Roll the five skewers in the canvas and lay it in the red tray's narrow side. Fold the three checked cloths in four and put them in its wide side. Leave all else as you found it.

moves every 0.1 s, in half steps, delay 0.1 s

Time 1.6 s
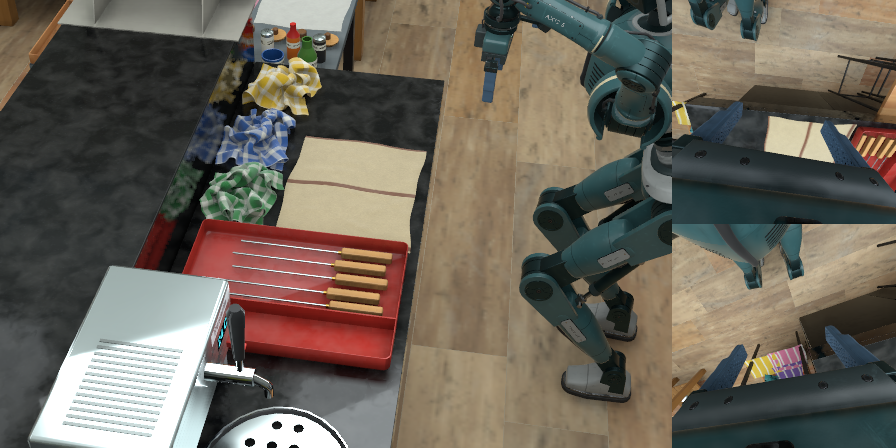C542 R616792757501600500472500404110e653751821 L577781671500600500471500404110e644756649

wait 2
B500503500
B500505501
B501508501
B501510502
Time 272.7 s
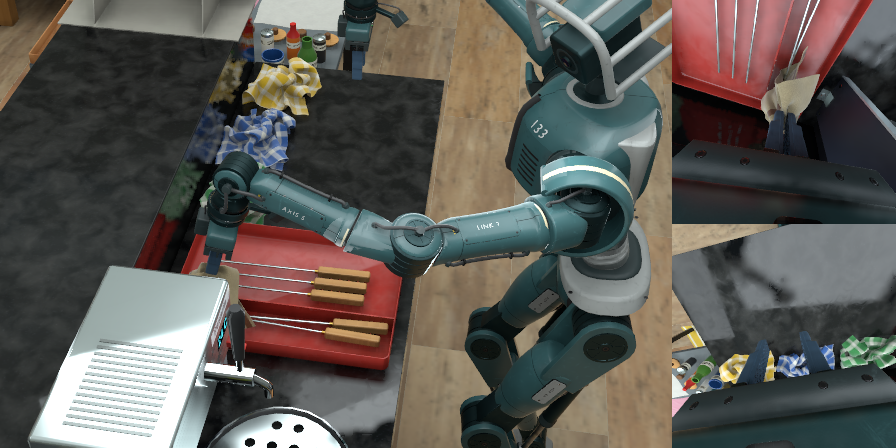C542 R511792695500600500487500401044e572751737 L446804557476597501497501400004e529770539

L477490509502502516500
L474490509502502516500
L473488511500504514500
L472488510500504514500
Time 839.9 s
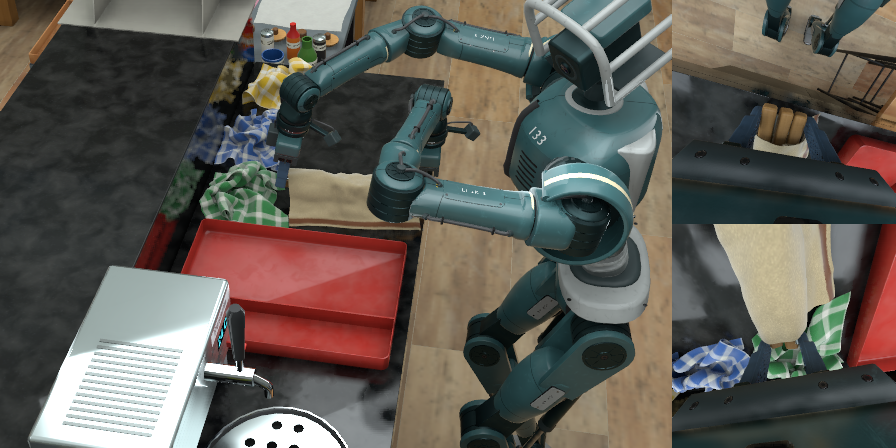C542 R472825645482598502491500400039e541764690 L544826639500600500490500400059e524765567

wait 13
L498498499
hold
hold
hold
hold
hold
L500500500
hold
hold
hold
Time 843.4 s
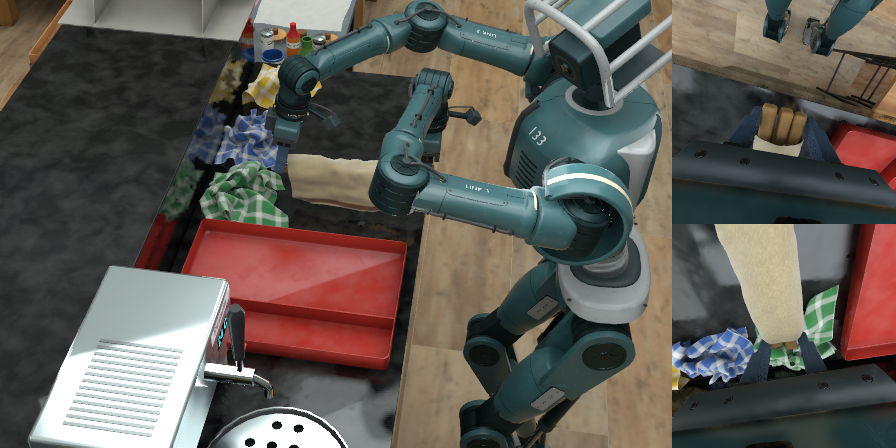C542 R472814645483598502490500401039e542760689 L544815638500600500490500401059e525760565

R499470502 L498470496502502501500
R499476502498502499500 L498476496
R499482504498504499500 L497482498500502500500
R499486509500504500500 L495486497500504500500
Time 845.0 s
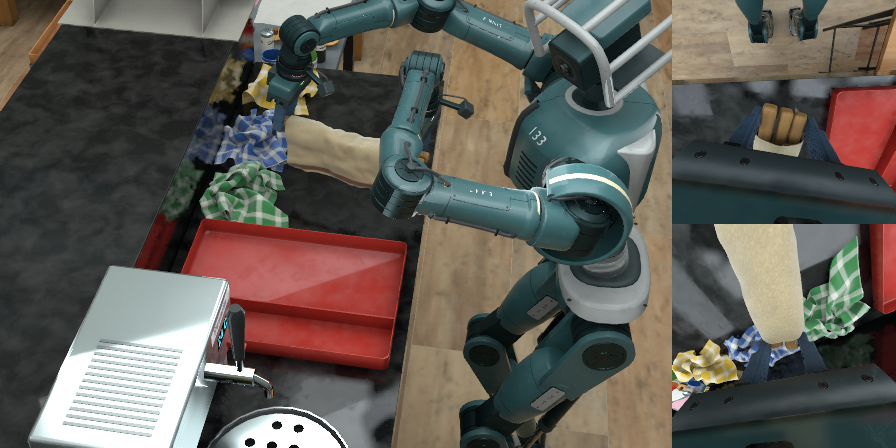C542 R472803664484598507457500410039e546753697 L538803632500600499457500410058e525757560

R516494533500520500500 L490494493503520499500
R517492531498520499500e515488525 L490494493502518501500
R519494530498518499500e516484523 L490494493500518500500
R519494530498518499500e516488523 L492494494500518500500
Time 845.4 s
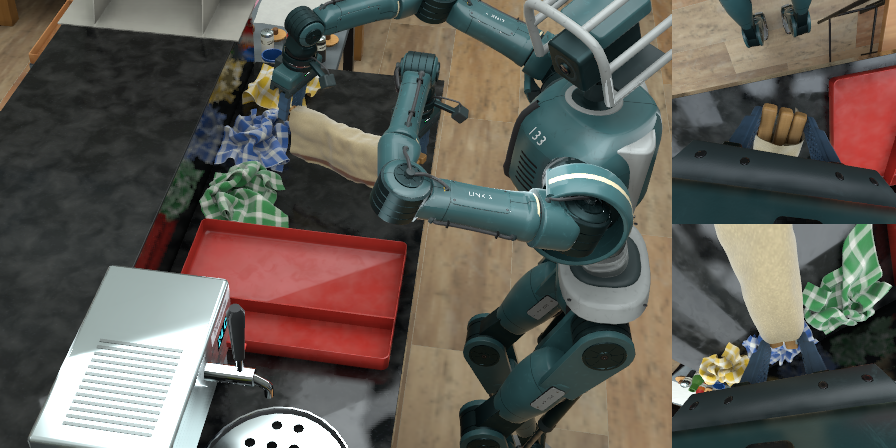C542 R475801670485598510445500416039e549751703 L536802631500600500445500416058e525758557

R518494524500516500500e514494522 L492494494500516500500
R519496522500516500500 L492494494500516500500
R516496518497514501500 L493496496502514501500
R516496516497512501500 L493496496502512501500
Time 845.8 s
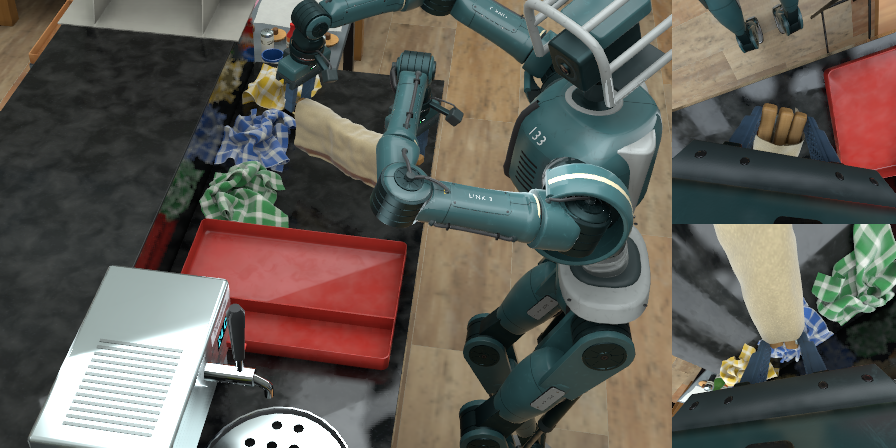C542 R480800677487598512434500425039e552749708 L534801629500600499434500425058e525758556

R513496513500510500500 L495496497503510499500
R510496510500508500500 L496496499501508498500
hold
L499498502
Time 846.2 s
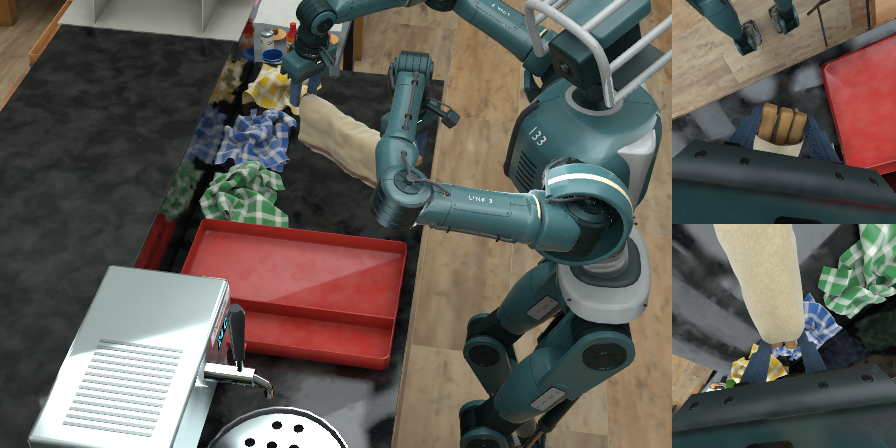C542 R482800680488598513429500430039e554749711 L533800628500600500429500430058e525759555

hold
hold
hold
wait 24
B500500502
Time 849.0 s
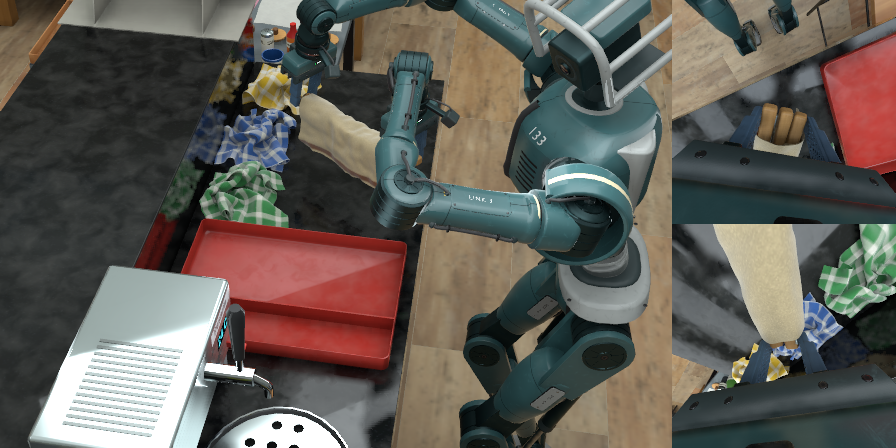C542 R482800680488598513429500430039e554749711 L533800628500600500429500430058e525758555

B501500504
B502500507
B503500509
B503500511
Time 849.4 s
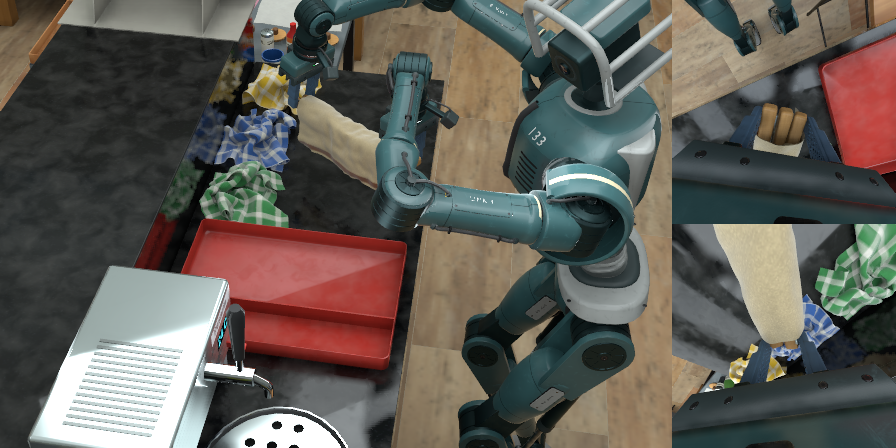C542 R481800679487598513429500429039e552749710 L532800627500600500429500429058e525758554

B503500513
L500498500502500501500 B504501515
B504501516
B504500516
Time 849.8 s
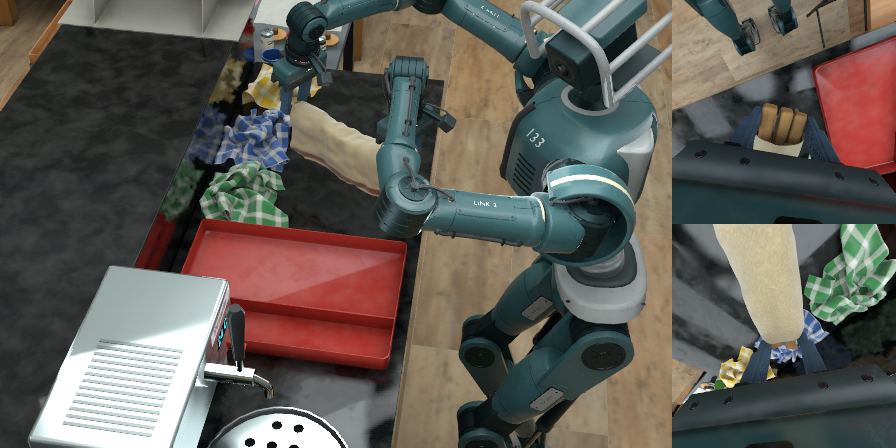C542 R476800672487598512433500426039e547749708 L530800623500600500433500426058e526758550

B504500516
L501500503 B504501516
B504501515
B504500514
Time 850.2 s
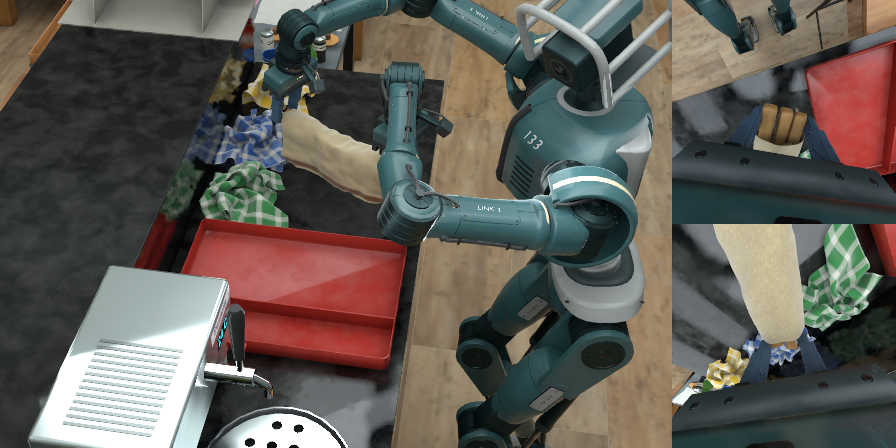C542 R472800665486598511436500423039e541749704 L528800619500600500437500423058e528758546

B503500512
B502500510
B502500507
B501500505
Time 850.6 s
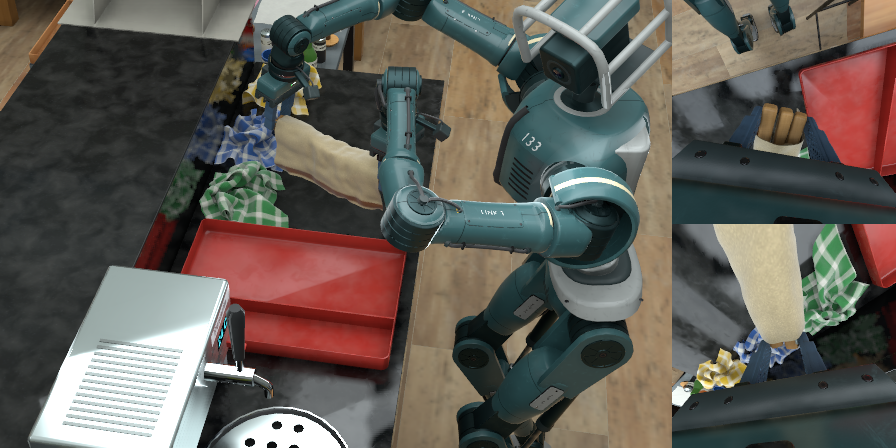C542 R469800660486598511439500421039e536749701 L527800616500600500439500421058e529759542

R500500500
B500500501
B501500502
B502500505
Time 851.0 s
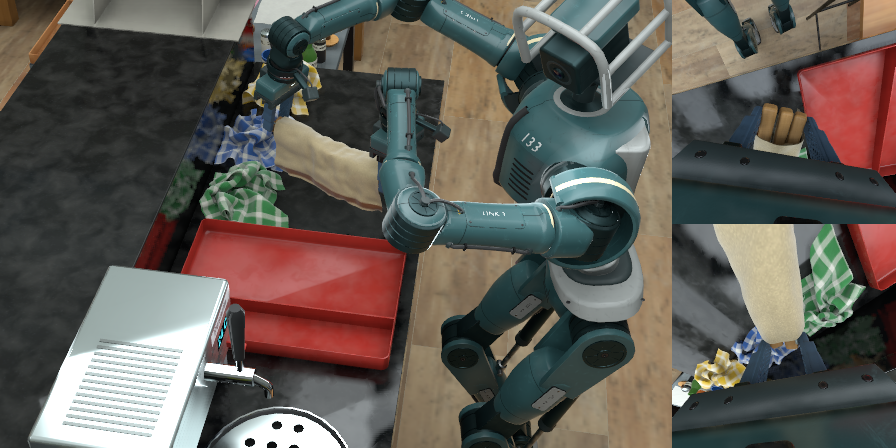C542 R469800659486598511440500420039e535749700 L526800615500600500440500420058e530759542

B502500507
B502500509
B503501511
B503501512
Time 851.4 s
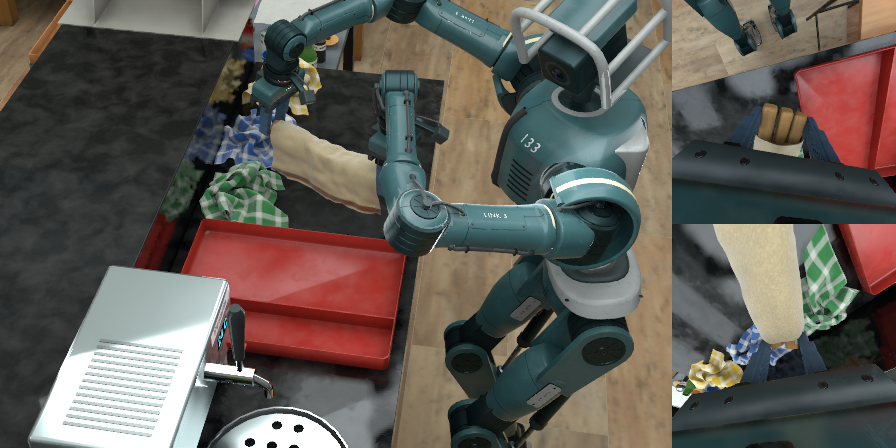C542 R467800656486598511441500419039e533749699 L526800613500600500441500419058e530759540

B503500514
B504500515
B504500516
B504501516
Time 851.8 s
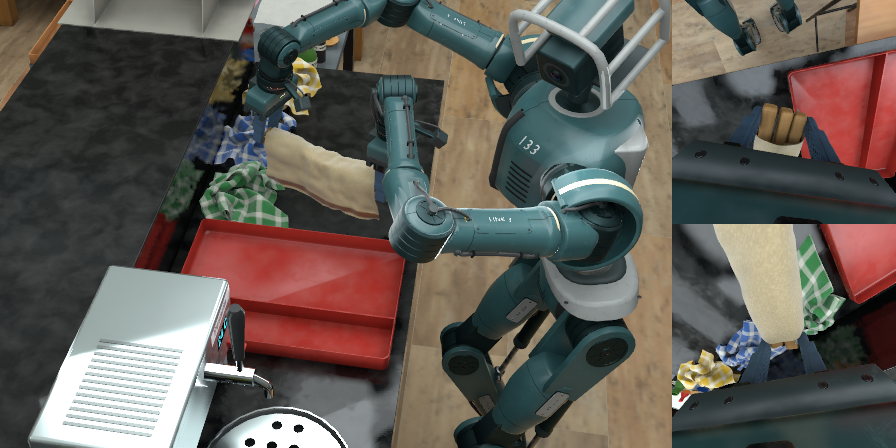C542 R464800648485598510445500416039e528749695 L524800609500600500445500416058e532759536

B504501517
B505500517
B505500517
B504500516
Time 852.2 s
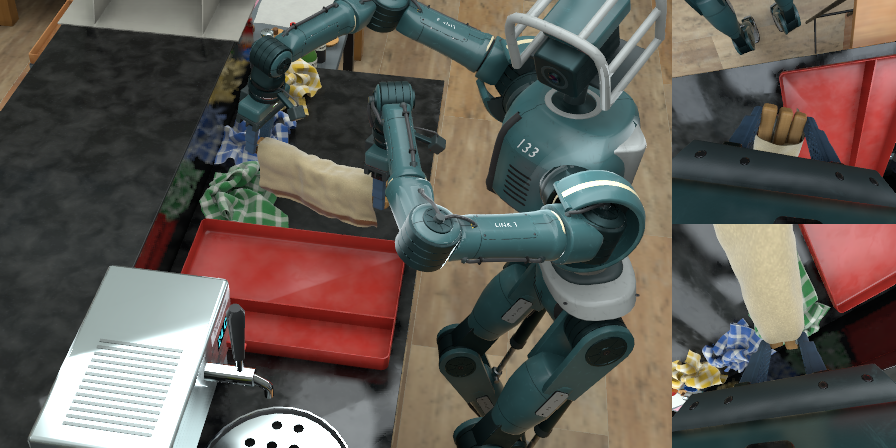C542 R460800640485598509450500414039e522749690 L523800604500600500450500413058e534759532

B504501515
B504501514
B503500513
B503500512
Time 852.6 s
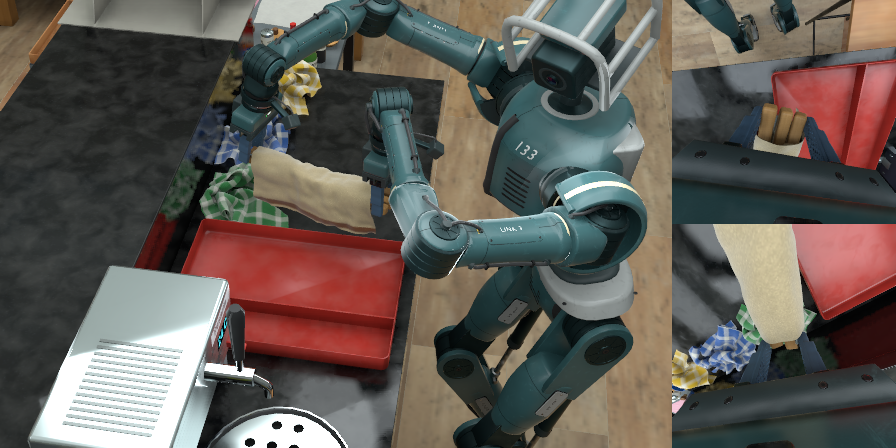C542 R457800633484598508454500411039e517749685 L521800599500600500454500411058e537759528

B502500510
B502500508
B502500506
B501500504
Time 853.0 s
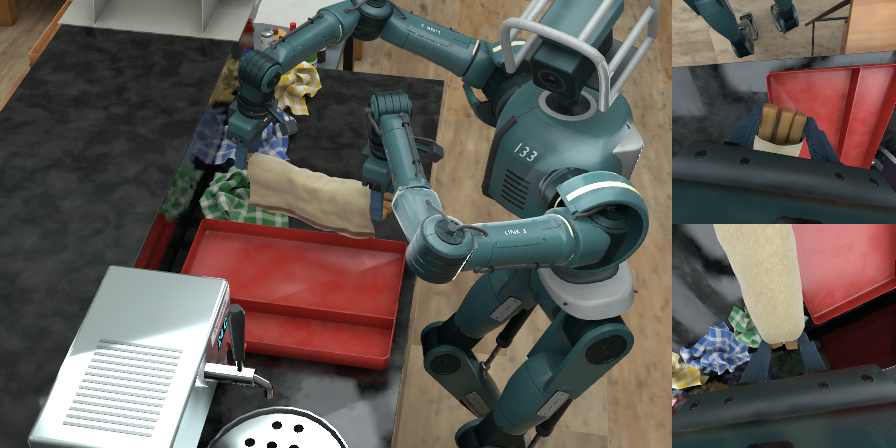C542 R456800628484598508456500410039e513749682 L521800596500600500456500410058e539759525

hold
B500500501
B501500503
B501500505
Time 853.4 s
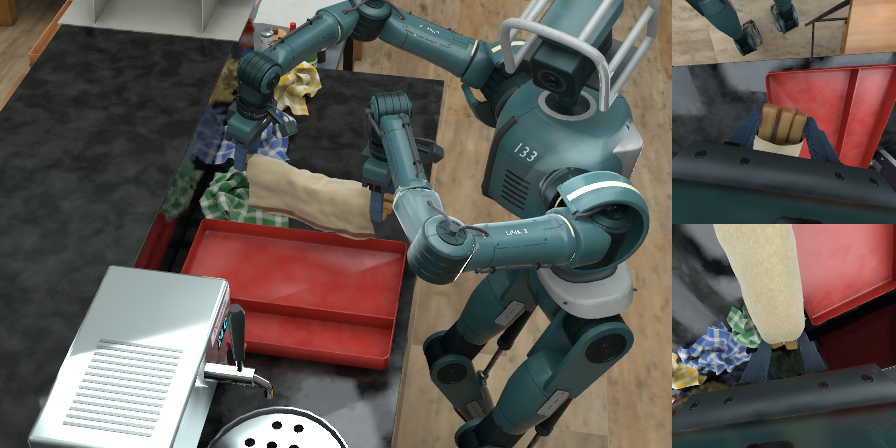C542 R456800627484598508457500410039e513749681 L521800596500600500457500410058e539759525

B502501507
B502501509
L500498500 B503500510
B503500512
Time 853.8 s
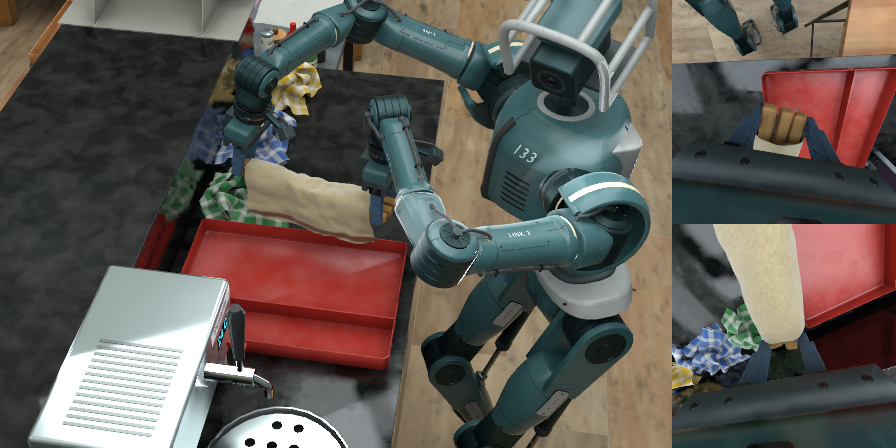C542 R455800623484598507459500409039e511749679 L521800593500600500459500409058e540758523

B504500514
B504500515
B504500516
B504501516
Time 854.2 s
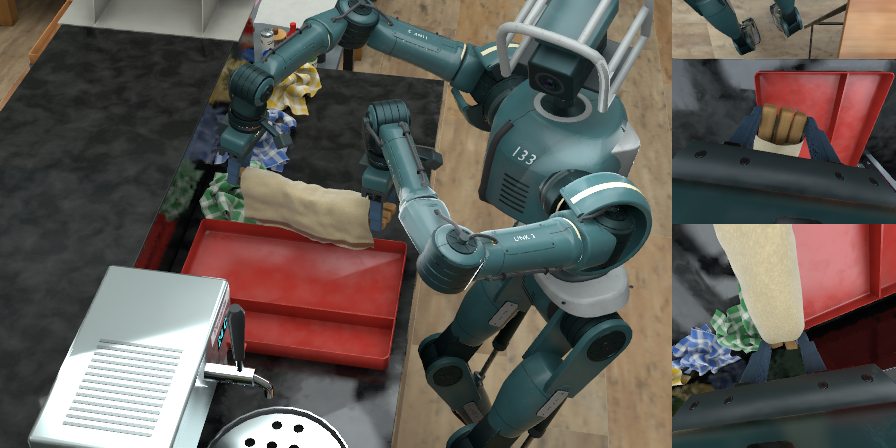C542 R453800616484598507463500407039e506749674 L520800589500600500463500407058e542758520

B504501516
B504501517
B504500517
B504500516
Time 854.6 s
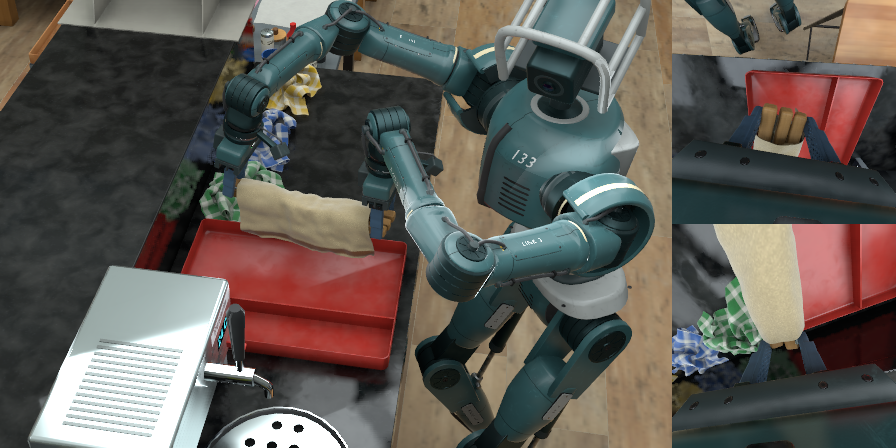C542 R451800607483598506468500405039e502749668 L520800584500600500468500405058e546758516

B504500515
B504500515
B504500513
B503501511
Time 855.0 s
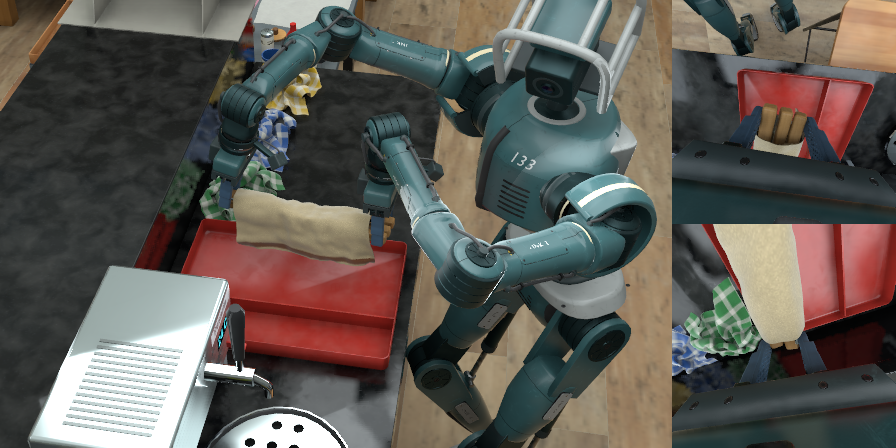C542 R450800600483598505472500404039e498749663 L520800580500600500473500404058e549758513

B502501510
B502500508
B502500506
B501500504
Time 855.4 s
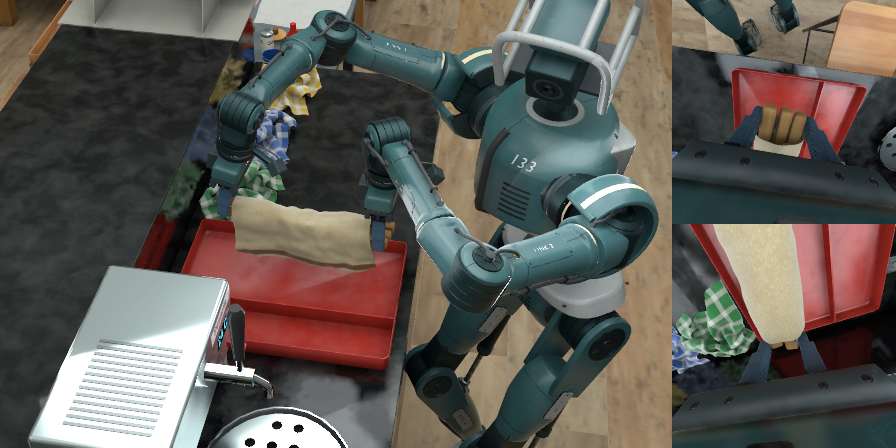C542 R449800595483598505475500403039e495749659 L520800577500600500475500403058e551758510

hold
B500500501
B501500504
B502500507
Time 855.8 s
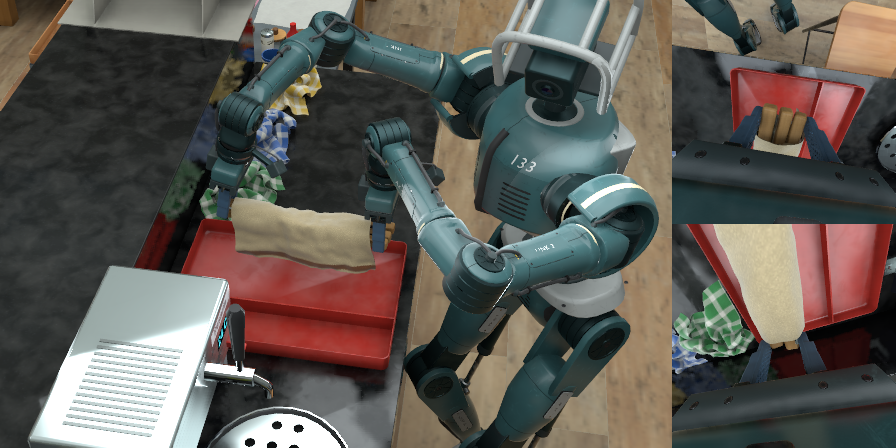C542 R449800594483598504476500403039e495749658 L520800576500600500476500403058e551758510

B503500510
B503501513
B504501515
B504500515
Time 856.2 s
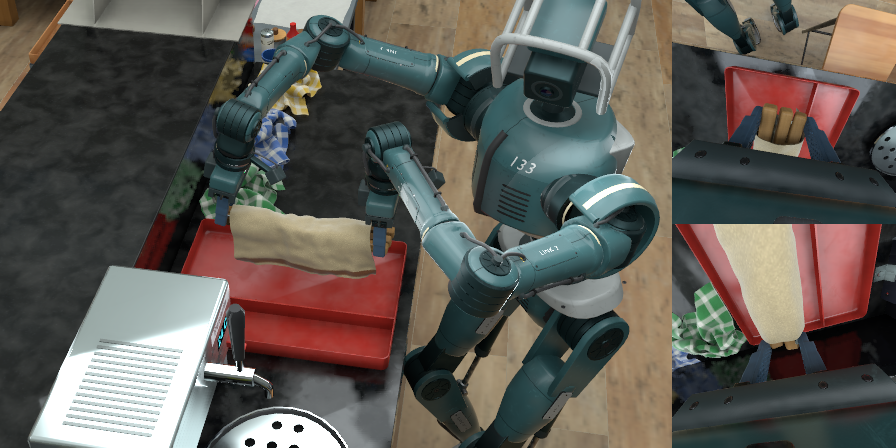C542 R449800588483598504479500402039e492749654 L520800573500600500479500402058e553758508

B504500515
B504500516
B504500515
B503501513
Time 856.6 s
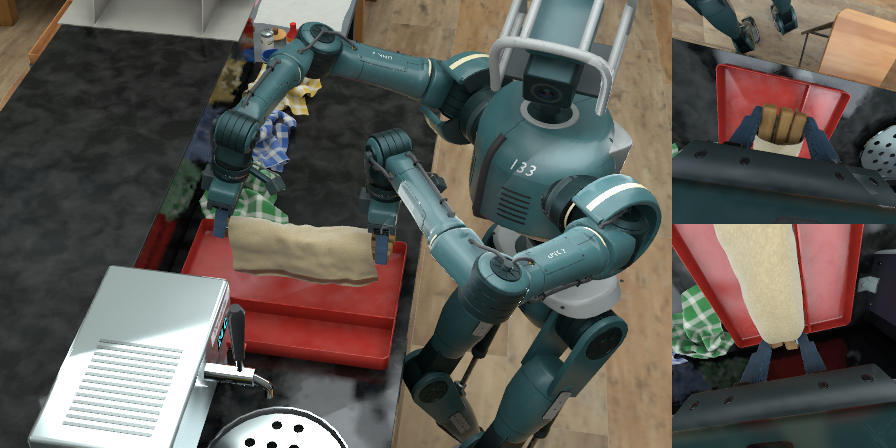C542 R449800580483598503484500401039e489749648 L520800568500600500484500401058e557758505

B503501511
B502500509
B502500506
hold
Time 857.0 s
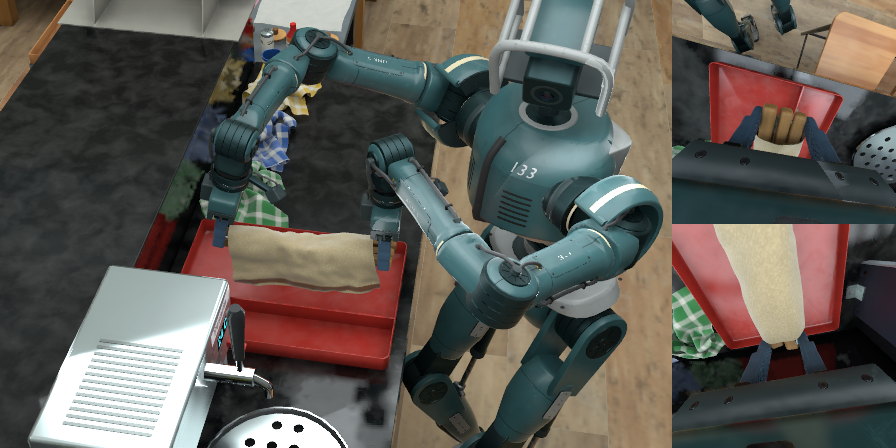C542 R449800574482598503487500401039e486749643 L521800565500600500487500401058e560758503

hold
hold
R500500500500500500500 L500500500500500500500
R500500500 L500500500
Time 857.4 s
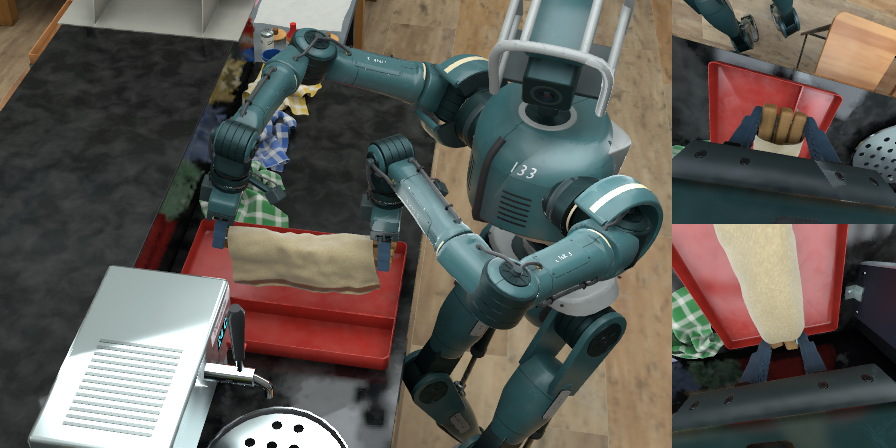C542 R449800574482598502487500401039e486749643 L521800564500600500487500401058e560758502

hold
hold
hold
hold
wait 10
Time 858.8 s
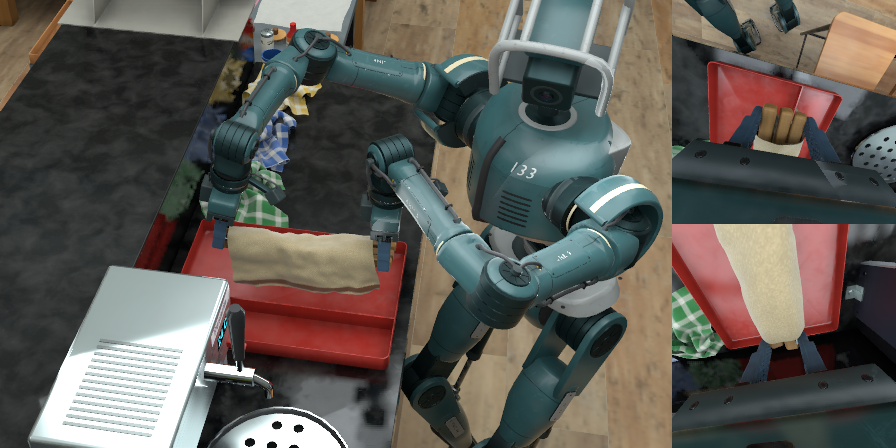C542 R449800574482598503487501401039e486749643 L520800564500600499487499401058e560758502

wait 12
R500504500 L500504500
R499510502 L500510500
R499516502 L497516501
R498518503 L497518501500502500500
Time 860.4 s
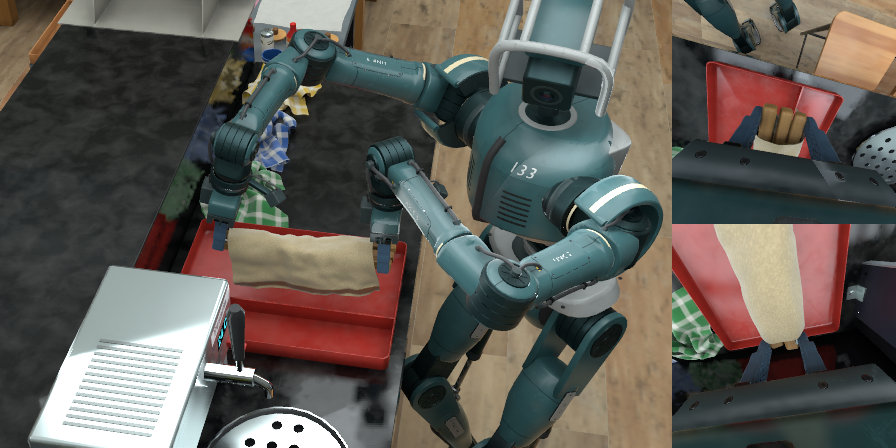C542 R449802574482598503487501401039e486749643 L520802564500600499487499401058e560759502

R498520503500502500500 L498520499
R497522501 L497522498
R496526502 L497526498
R498528503498502499500 L497526501503502499500
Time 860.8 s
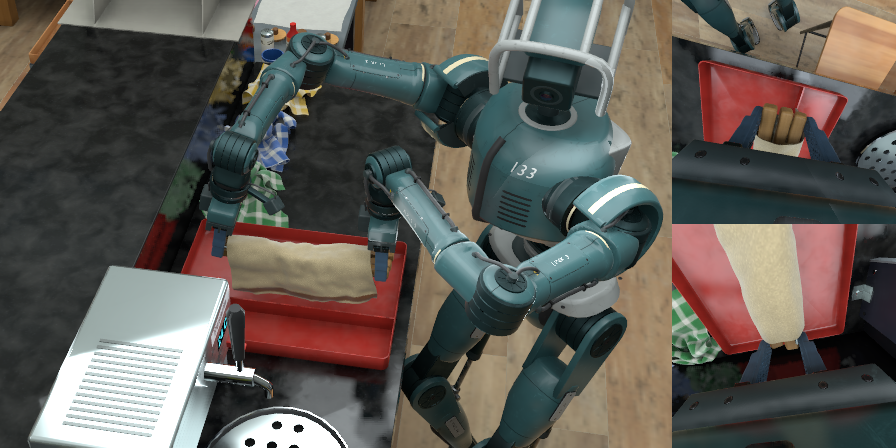C542 R448806575482598503486501401039e485751643 L520807564500600499486499401058e559762502

R498528503 L497526501
R496528502 L497528501500502500500
R496526502499502502500 L497528498
R496524502 L497526498
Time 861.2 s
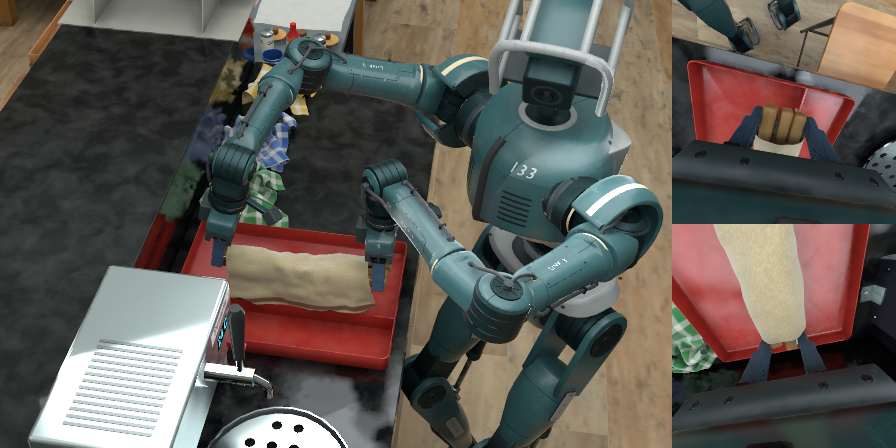C542 R447813575483598503485501401039e484755644 L519813564500600499485499401058e559765501

R497524501 L497524498
R496524499 L497522498
R497520498500500500500e499504497 L497518498
R497518498e501502496 L498518496
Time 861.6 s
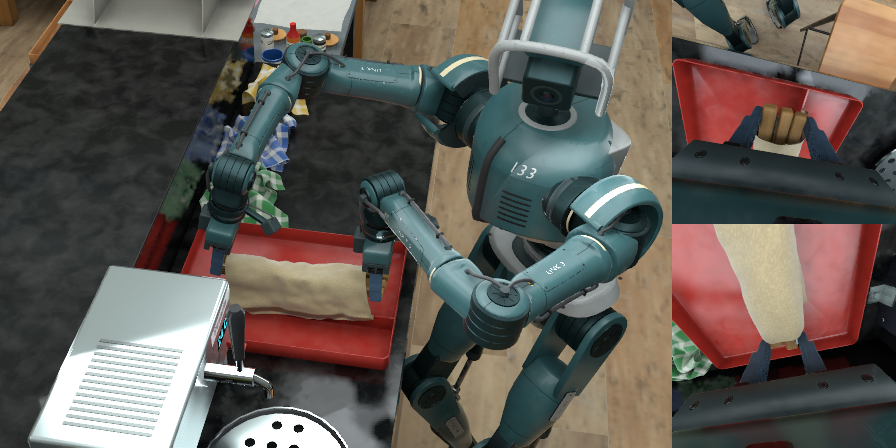C542 R446818575483598503484501401039e483757644 L518819563500600499484499401058e559768501

R499514494 L499516494502500501500
R498514492 L498512492
R495512487 L496510488
R494512484 L496512485
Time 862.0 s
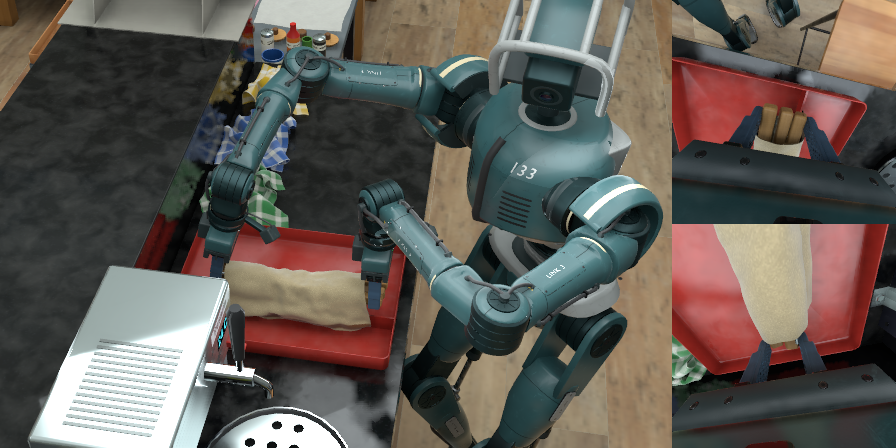C542 R446822574483598504484501401039e483758642 L517822562500600499484499401058e559771500

R496510481 L495510482
R496508481 L496508481
R496508481 L496508481
R496506481 L496506481
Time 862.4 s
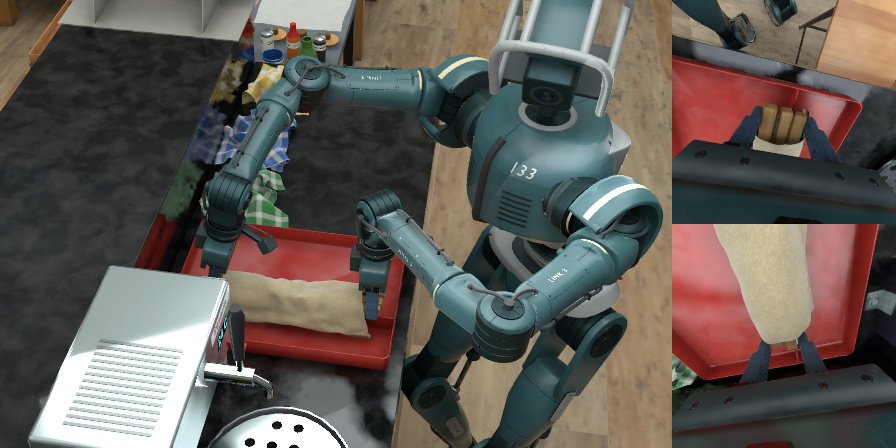C542 R445824570483598504484501401039e483760637 L516825558500600499484499401058e561772498

R497504479 L496504481
R497502479 L497502479
R496502478 L497500479
R496500478 L497500479
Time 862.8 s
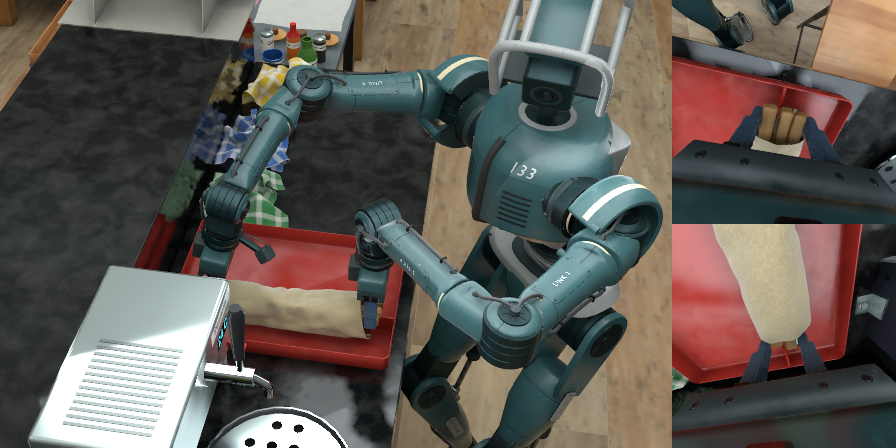C542 R444825566483598504484501401039e484762632 L516826554500600499484499401058e563773496

R496500478 L496500481
R496500478 L497500479
R497502479 L497502479e511494491
R498502482 L497502483
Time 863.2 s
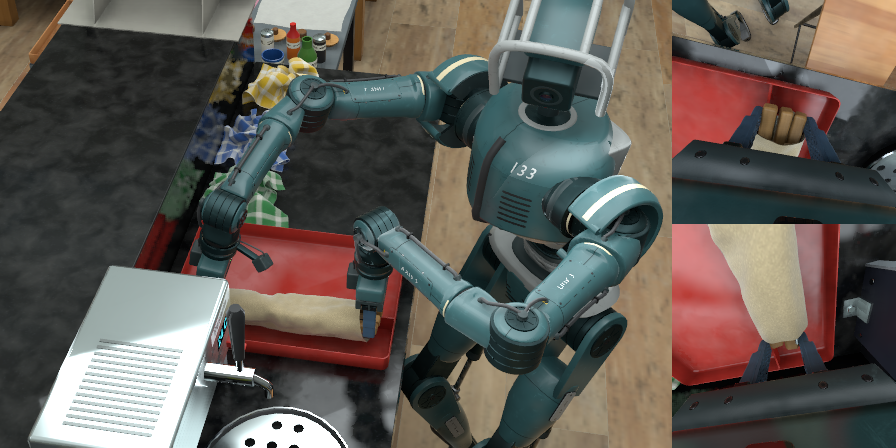C542 R444826560483598504484501401039e486764627 L515826548500600499484499401058e566773494

R497502486 L497500486
R496502488 L498502489
R497504491 L498504492
R500506493 L499506494
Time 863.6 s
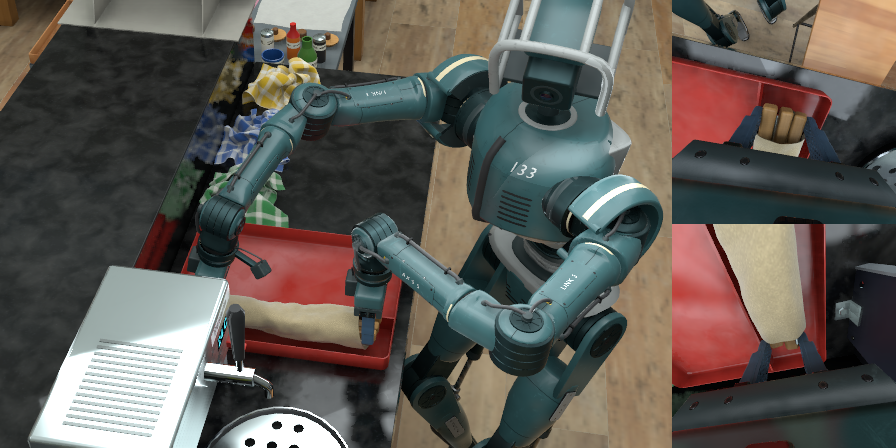C542 R443826558483598504484501401039e487765622 L515827546500600499484499401058e567773493

R499508494 L501508496
R499510494 L501508496
R499510497 L499508497
R498508499 L499508497
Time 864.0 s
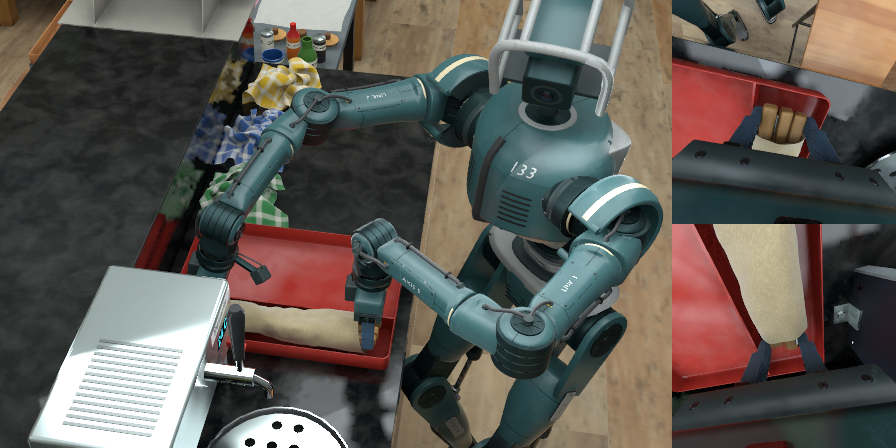C542 R443829556483598504484501401039e488767621 L515829544500600499484499401058e568774492

R499508497 L498508499
R499508497 L500508500
R499506497 L501506498
R500506500 L501506498
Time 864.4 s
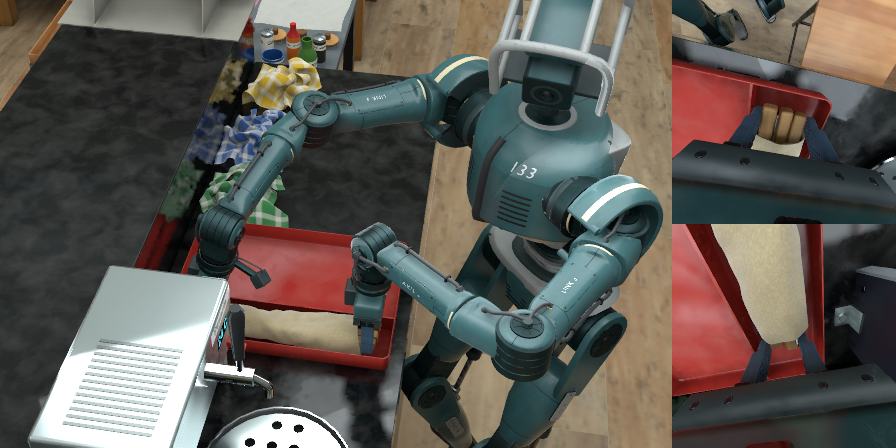C542 R443830556482598504484501401039e488768620 L514831544500600499484499401058e568775492

R500506500 L500506500
R500504500 L500504500
hold
hold
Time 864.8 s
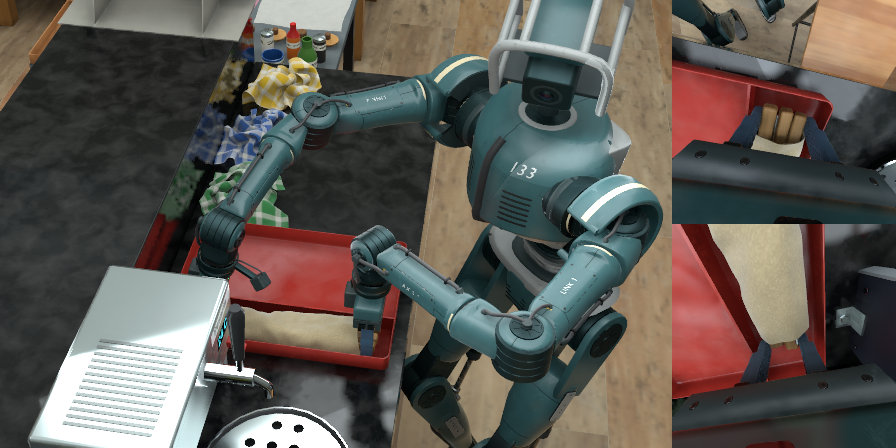C542 R443832556482598504484501401039e488768620 L514832544500600499484499401058e568776492

L500498500501500498500
hold
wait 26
R500502500 L502500501
L502502501
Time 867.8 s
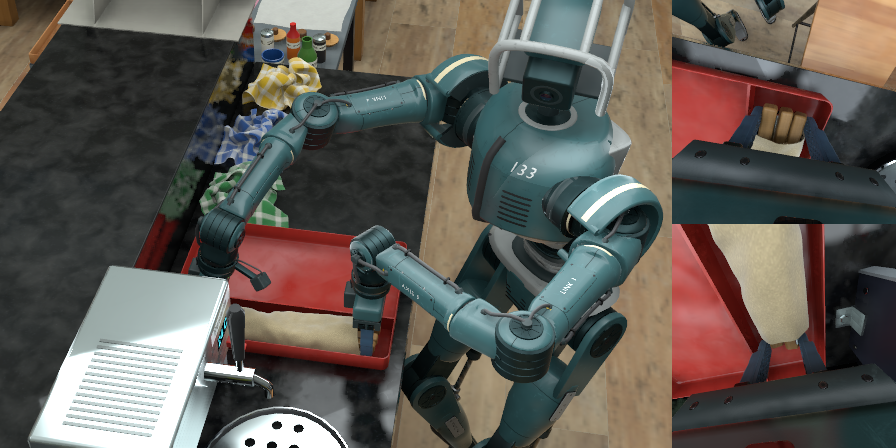C542 R443832556482598504484501401038e488768620 L514832544500600499484499401058e568776492

R500504500 L500504500
R498504499 L500504500
R500506500 L502504501
R500504500 L501504503
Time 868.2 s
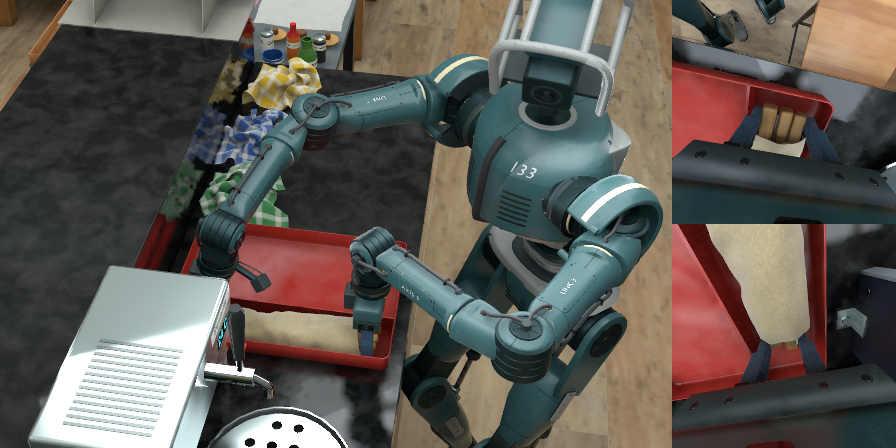C542 R443833556483598504484501401038e488769620 L514833544500600499484499401058e568776492

R500504500
L500502500
hold
hold
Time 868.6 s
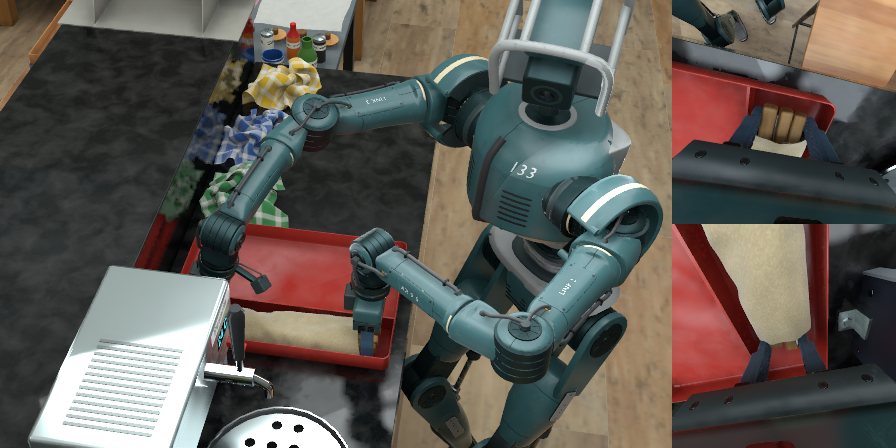C542 R443833556482598504484501401038e488770620 L514834544501600499484499401058e568777492

R498500499
hold
hold
R500500500
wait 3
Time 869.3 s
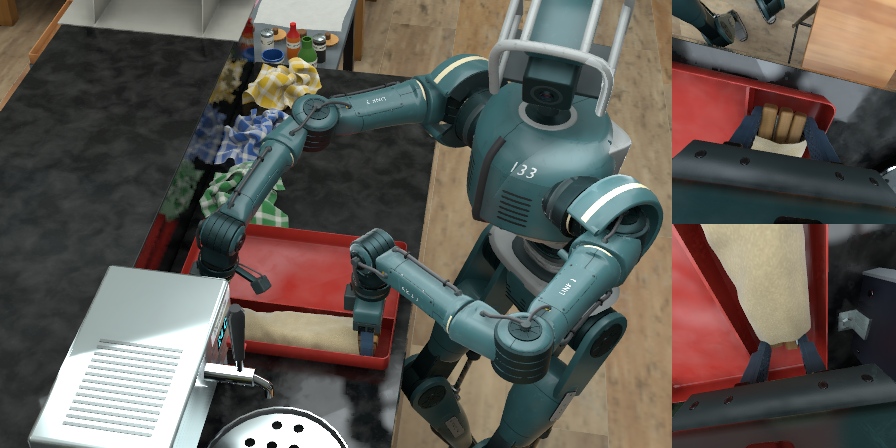C542 R443834556482598504484501401038e488770620 L514834544501600499484499401058e568777492

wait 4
R500502500 L501502503
R500504500 L501504503
R498504499498502499511 L500504500502502501510
L500504500502502501508
hold
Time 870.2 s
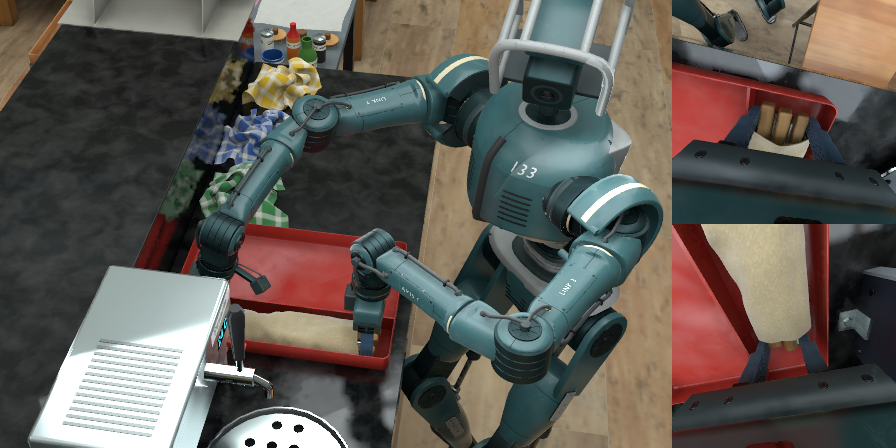C542 R443834556483598503484500401046e488770620 L514834544500600499484500401068e568777492

hold
R502500501 L500500500
hold
hold
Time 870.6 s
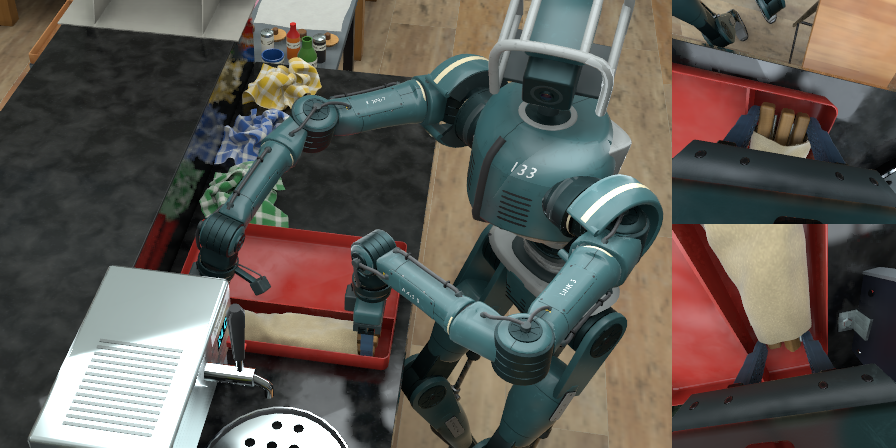C542 R443834556483598503483500401049e488770620 L515835544500600500484500401066e568777492

hold
R499496502 L500496500
R497492501 L500490500
R498486499 L500486500
R498482499 L501484498
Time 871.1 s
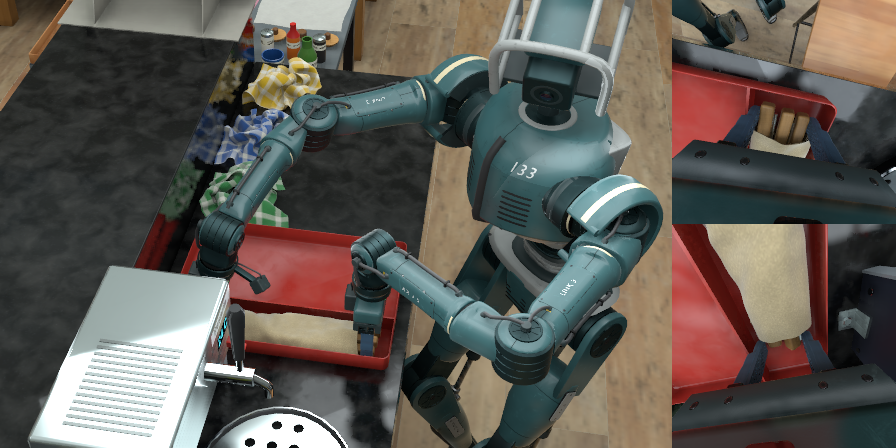C542 R443833556483598503483500401049e488770620 L515834544500600500484500401066e568777492

R497480501 L503480499
R499478502e503482499 L502478501
R500478500 L502478501
R500478500 L501476498
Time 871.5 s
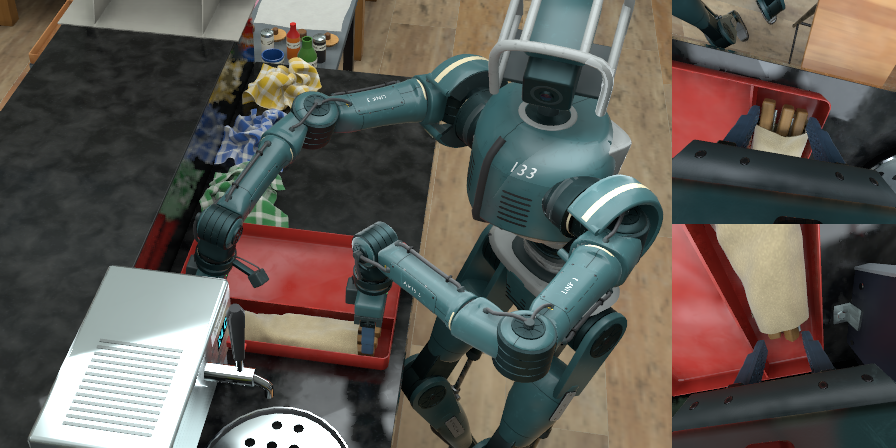C542 R442829556483598503483500401049e488767620 L515830544500600500484500401066e568775492

R499474502 L501474498
R499470504 L502470501
R501464506 L503466502
R501460506 L503462502
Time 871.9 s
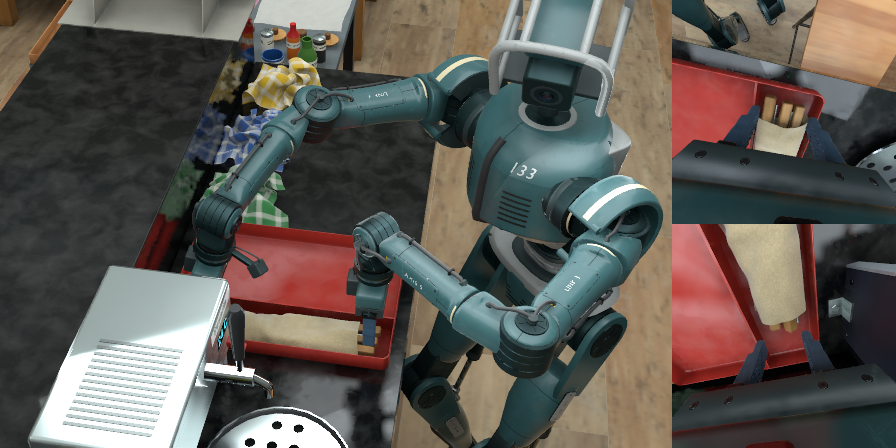C542 R442823556483598503483500401049e488764620 L515824544500600500484500401066e569772491

R501462506 L502462504e501472503
R502464508 L502464504e501474503
R503470507 L503470502
R501476506 L503476502
